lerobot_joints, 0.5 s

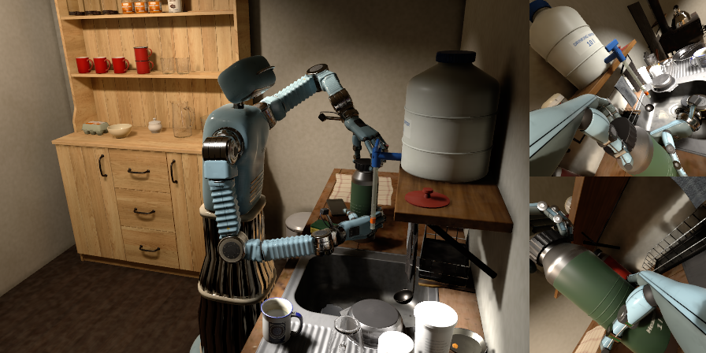R joints 9 12 -10 98 96 -46 10, 478 38 102, -30 95 0, 95 30 3, 92, tips 16 35 129, 25 143 127, 7 143 128, -11 143 122, -27 150 106. L joints 111 77 -90 126 81 -40 42, 482 33 287, -1 1 -100, -73 68 2, 75, tips 17 -43 128, 25 -134 128, 6 -136 127, -11 -132 122, -28 -134 106. Torso joints 388. Camera 615 -1447 795, -30 89 -35, 95 30 -3
{"right_j1.pos": 9.1, "right_j2.pos": 12.2, "right_j3.pos": -10.3, "right_j4.pos": 97.6, "right_j5.pos": 96.2, "right_j6.pos": -45.6, "right_j7.pos": 9.5, "right_grip.pos": 85, "right_thumb_x.pos": 16.1, "right_thumb_y.pos": 34.7, "right_thumb_z.pos": 128.6, "right_index_x.pos": 24.5, "right_index_y.pos": 142.9, "right_index_z.pos": 127.3, "right_middle_x.pos": 6.8, "right_middle_y.pos": 142.7, "right_middle_z.pos": 127.5, "right_ring_x.pos": -10.8, "right_ring_y.pos": 143.2, "right_ring_z.pos": 122.0, "right_little_x.pos": -27.1, "right_little_y.pos": 149.9, "right_little_z.pos": 106.3, "left_j1.pos": 110.6, "left_j2.pos": 76.7, "left_j3.pos": -90.2, "left_j4.pos": 126.5, "left_j5.pos": 80.7, "left_j6.pos": -40.0, "left_j7.pos": 42.1, "left_grip.pos": 69, "left_thumb_x.pos": 17.0, "left_thumb_y.pos": -43.4, "left_thumb_z.pos": 128.2, "left_index_x.pos": 25.2, "left_index_y.pos": -134.2, "left_index_z.pos": 127.9, "left_middle_x.pos": 6.4, "left_middle_y.pos": -135.6, "left_middle_z.pos": 127.3, "left_ring_x.pos": -11.3, "left_ring_y.pos": -131.8, "left_ring_z.pos": 122.1, "left_little_x.pos": -27.7, "left_little_y.pos": -134.4, "left_little_z.pos": 106.1, "t1.pos": 387.7}

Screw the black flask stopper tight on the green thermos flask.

{"right_j1.pos": 9.1, "right_j2.pos": 11.9, "right_j3.pos": -10.2, "right_j4.pos": 97.1, "right_j5.pos": 96.8, "right_j6.pos": -46.0, "right_j7.pos": 8.4, "right_grip.pos": 70, "right_thumb_x.pos": 13.7, "right_thumb_y.pos": 49.0, "right_thumb_z.pos": 130.1, "right_index_x.pos": 24.3, "right_index_y.pos": 127.4, "right_index_z.pos": 129.1, "right_middle_x.pos": 6.5, "right_middle_y.pos": 134.2, "right_middle_z.pos": 128.3, "right_ring_x.pos": -10.6, "right_ring_y.pos": 138.6, "right_ring_z.pos": 122.7, "right_little_x.pos": -27.3, "right_little_y.pos": 149.5, "right_little_z.pos": 106.6, "left_j1.pos": 93.6, "left_j2.pos": 72.9, "left_j3.pos": -74.1, "left_j4.pos": 106.3, "left_j5.pos": 127.2, "left_j6.pos": -47.2, "left_j7.pos": -31.9, "left_grip.pos": 68, "left_thumb_x.pos": 16.3, "left_thumb_y.pos": -44.3, "left_thumb_z.pos": 128.4, "left_index_x.pos": 25.1, "left_index_y.pos": -134.3, "left_index_z.pos": 128.0, "left_middle_x.pos": 6.4, "left_middle_y.pos": -135.8, "left_middle_z.pos": 127.4, "left_ring_x.pos": -11.3, "left_ring_y.pos": -131.6, "left_ring_z.pos": 122.1, "left_little_x.pos": -27.8, "left_little_y.pos": -134.5, "left_little_z.pos": 106.1, "t1.pos": 387.1}
